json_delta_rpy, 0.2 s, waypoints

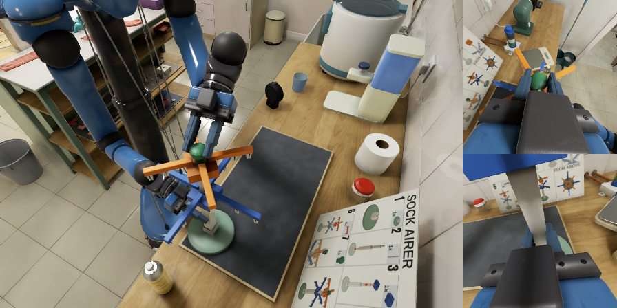R 640 -144 1143, 92 29 -28, 30 -95 0, 26. L 645 -145 1438, 39 -75 -53, -89 -45 -1, 35. Base. Camera 947 -328 1832, -48 44 -76, 68 73 0

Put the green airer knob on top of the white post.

{"right": {"position": {"x": 0.4, "y": 1.0, "z": 0.0}, "rotation": {"roll": 0.4, "pitch": -0.8, "yaw": 0.2}, "grip": 0.15}, "left": {"position": {"x": 1.2, "y": -1.4, "z": -3.3}, "rotation": {"roll": 0.1, "pitch": 0.5, "yaw": -17.5}, "grip": 0.31}, "base": {"forward": -0.1, "left": 0.0, "turn_left": 0.0}}
